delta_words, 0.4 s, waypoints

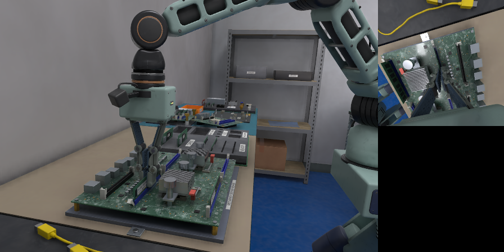R -77 221 537, 0 100 0, -97 0 24, 2. Base. Camera 252, 1 21 98, 100 -3 0

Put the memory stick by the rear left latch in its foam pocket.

R up 46 away 1 close 2 B500500500
